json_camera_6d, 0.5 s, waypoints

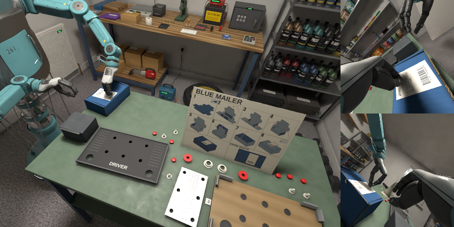R -477 -101 885, 72 49 48, 69 -51 -52, 16, tips 15 31 124, 21 62 125, 4 62 126. L -333 -113 981, -6 76 64, 6 -64 77, 0, tips 14 -48 122, 19 -54 126, 4 -47 123. Base. Camera 1540, 6 -71 -70
{"right": {"position": [-0.477, -0.101, 0.885], "rotation": [0.013, -0.707, 0.707, 0.690, -0.506, -0.518], "gripper": 0.016, "thumb": [0.015, 0.031, 0.124], "index": [0.021, 0.062, 0.125], "middle": [0.004, 0.062, 0.126]}, "left": {"position": [-0.333, -0.113, 0.981], "rotation": [-0.996, -0.089, 0.005, 0.061, -0.638, 0.768], "gripper": 0.000, "thumb": [0.014, -0.048, 0.122], "index": [0.019, -0.054, 0.126], "middle": [0.004, -0.047, 0.123]}, "base": [0.000, 0.000, 0.000]}

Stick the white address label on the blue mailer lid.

{"right": {"position": [-0.521, -0.073, 0.816], "rotation": [-0.242, -0.692, 0.680, 0.669, -0.626, -0.400], "gripper": 0.015, "thumb": [0.015, 0.031, 0.124], "index": [0.021, 0.062, 0.125], "middle": [0.004, 0.062, 0.126]}, "left": {"position": [-0.349, -0.108, 0.996], "rotation": [-0.996, -0.089, 0.005, 0.061, -0.637, 0.768], "gripper": 0.000, "thumb": [0.018, -0.067, 0.113], "index": [0.020, -0.035, 0.117], "middle": [0.005, -0.042, 0.121]}, "base": [0.000, 0.000, 0.000]}
